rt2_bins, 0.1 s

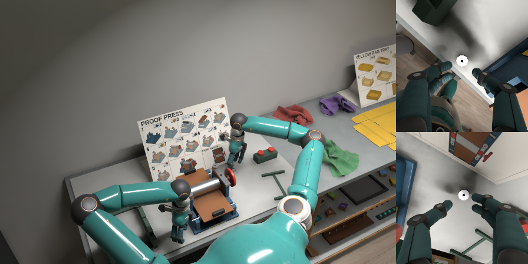R 518 -327 61, 1 0 -100, 40 -91 0, 36, tips 0 -27 145, 12 26 146, -12 26 147. L 331 61 60, 0 0 -100, 61 -79 0, 37, tips 0 28 145, 12 -26 147, -12 -26 146. Base. Camera -372 443 1177, 65 -42 -63, -54 -84 0

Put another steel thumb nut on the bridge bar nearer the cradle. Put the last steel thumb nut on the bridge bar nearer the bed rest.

0 130 128 120 128 128 128 186 128 129 128 128 126 128 128 127 128 131 130 120 128 129 129 184 128 126 128 128 130 128 128 130 128 128 128 128
